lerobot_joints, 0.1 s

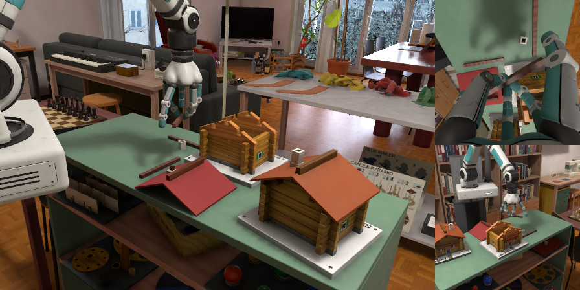R joints -23 25 108 1 47 65, 525 201 141, 0 1 -100, 74 -68 -1, 7, tips 0 -12 146, 89 -29 145, 7 9 145, -6 9 145, -89 -29 145. Torso joints 722. Base. Camera 87 -694 470, 49 78 -39, 85 -52 3
{"j1.pos": -22.9, "j2.pos": 24.5, "j3.pos": 108.4, "j4.pos": 0.8, "j5.pos": 46.9, "j6.pos": 65.0, "grip.pos": 5, "thumb_x.pos": 0.0, "thumb_y.pos": -12.1, "thumb_z.pos": 146.1, "index_x.pos": 89.1, "index_y.pos": -29.2, "index_z.pos": 144.8, "middle_x.pos": 6.6, "middle_y.pos": 9.4, "middle_z.pos": 145.3, "ring_x.pos": -6.2, "ring_y.pos": 9.3, "ring_z.pos": 145.5, "little_x.pos": -88.8, "little_y.pos": -29.4, "little_z.pos": 144.7, "t1.pos": 722.4, "forward.pos": 0.0, "left.pos": 0.0, "turn_left.pos": 0.0}

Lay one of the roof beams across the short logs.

{"j1.pos": -17.8, "j2.pos": 26.2, "j3.pos": 103.6, "j4.pos": 0.8, "j5.pos": 50.2, "j6.pos": 66.9, "grip.pos": 0, "thumb_x.pos": 0.0, "thumb_y.pos": 4.9, "thumb_z.pos": 135.1, "index_x.pos": 88.7, "index_y.pos": -29.2, "index_z.pos": 144.9, "middle_x.pos": 2.6, "middle_y.pos": -2.5, "middle_z.pos": 138.3, "ring_x.pos": -2.2, "ring_y.pos": -3.5, "ring_z.pos": 137.7, "little_x.pos": -88.9, "little_y.pos": -29.5, "little_z.pos": 144.6, "t1.pos": 722.5, "forward.pos": -0.1, "left.pos": -0.1, "turn_left.pos": 0.0}
